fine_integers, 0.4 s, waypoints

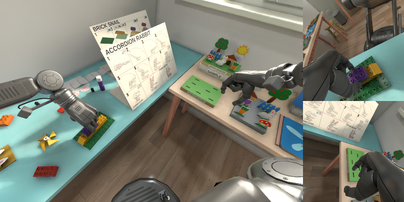R 299 -440 934, 0 1 -100, 100 0 0, 28, tips 15 17 124, 15 76 125, 6 44 74, -10 40 66, -21 39 60. L 441 92 784, 1 0 -100, 77 63 1, 15, tips 16 -25 124, 15 -65 125, 7 -45 63, -10 -42 56, -22 -42 51. Base. Camera 138 -33 1270, 56 -28 -78, -38 -92 6
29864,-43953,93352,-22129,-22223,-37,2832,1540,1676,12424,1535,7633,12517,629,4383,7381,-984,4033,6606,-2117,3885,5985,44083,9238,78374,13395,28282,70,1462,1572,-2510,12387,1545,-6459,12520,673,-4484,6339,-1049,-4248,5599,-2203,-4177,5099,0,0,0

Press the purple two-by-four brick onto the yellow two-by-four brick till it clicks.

29868,-43948,93361,-22121,-22215,-23,2836,1554,1685,12426,1493,7684,12517,631,4384,7392,-989,4045,6565,-2093,3876,5991,43990,9376,76856,13419,28331,73,46,2050,-6418,10707,2302,-2648,10616,672,-4484,6239,-1072,-4256,5582,-2159,-4177,5088,-1,-1,-3
